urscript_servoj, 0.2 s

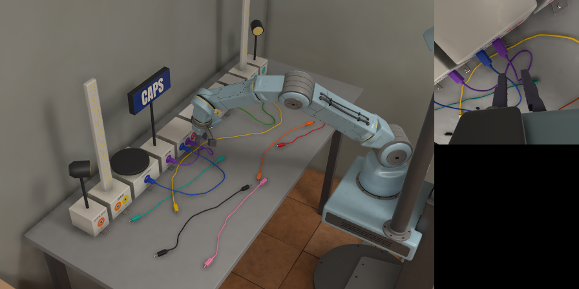R joints -37 52 -28 73 2 57 15, 679 230 84, 22 -7 -97, -33 -94 0, 23. Torso joints 465. Base. Camera -167 1444 1286, 41 -65 -64, -84 -54 1
servoj([-0.6501, 0.9088, -0.4802, 1.2736, 0.0352, 1.0006, 0.2628])
rq_move(175)
set_torso([0.465])
set_base([0.000, 0.000, 0.0000])

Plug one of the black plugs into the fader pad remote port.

servoj([-0.7266, 0.8917, -0.5490, 1.3404, 0.0547, 1.0036, 0.4296])
set_base([0.000, 0.000, -0.0005])
